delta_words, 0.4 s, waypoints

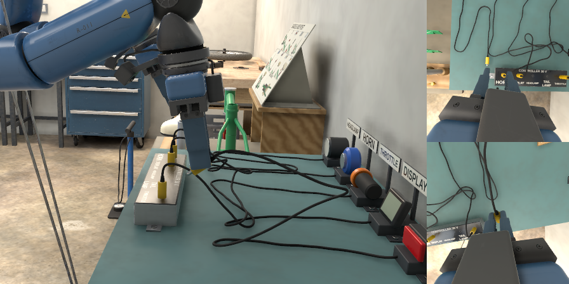R -10 197 673, 19 98 -1, -4 0 -100, 13. L -72 179 1054, 49 87 -7, -13 0 -99, 36. Base. Camera 1201, 1 25 97, 100 -4 0

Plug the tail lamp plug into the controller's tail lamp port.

R left 56 up 4 away 124 tipaway 1 ccw 6 tipright 27 close 13 L right 59 down 32 away 21 tipaway 2 ccw 5 tipleft 23 B500500500
